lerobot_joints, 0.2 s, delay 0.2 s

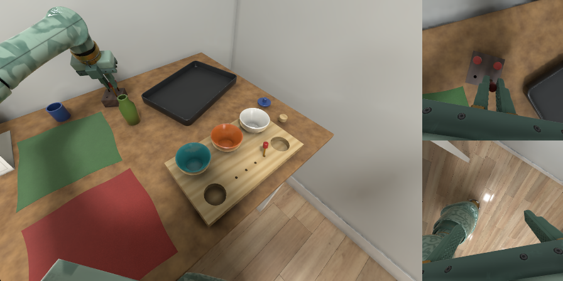R joints 39 142 -28 118 162 -92 25, 312 -477 266, 0 0 -100, 0 -100 0, 110. L joints 91 54 -69 67 100 -99 62, 654 472 84, 27 10 -96, 36 -93 1, 13. Torso joints 215. Base. Head 11 51. Camera 196 15 441, 61 12 -78, 20 -98 0
{"right_j1.pos": 39.2, "right_j2.pos": 142.2, "right_j3.pos": -27.7, "right_j4.pos": 117.6, "right_j5.pos": 162.4, "right_j6.pos": -92.1, "right_j7.pos": 24.9, "right_grip.pos": 100, "left_j1.pos": 91.0, "left_j2.pos": 53.7, "left_j3.pos": -69.0, "left_j4.pos": 66.5, "left_j5.pos": 100.4, "left_j6.pos": -98.5, "left_j7.pos": 62.1, "left_grip.pos": 12, "t1.pos": 214.9, "forward.pos": 0.0, "left.pos": 0.0, "turn_left.pos": 0.0, "pan.pos": 11.4, "tilt.pos": 51.5}

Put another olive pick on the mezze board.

{"right_j1.pos": 39.2, "right_j2.pos": 142.2, "right_j3.pos": -27.7, "right_j4.pos": 117.5, "right_j5.pos": 162.4, "right_j6.pos": -92.1, "right_j7.pos": 24.9, "right_grip.pos": 100, "left_j1.pos": 93.0, "left_j2.pos": 53.6, "left_j3.pos": -68.7, "left_j4.pos": 66.5, "left_j5.pos": 102.0, "left_j6.pos": -101.6, "left_j7.pos": 63.2, "left_grip.pos": 9, "t1.pos": 214.9, "forward.pos": 0.0, "left.pos": 0.0, "turn_left.pos": 0.0, "pan.pos": 11.4, "tilt.pos": 51.5}
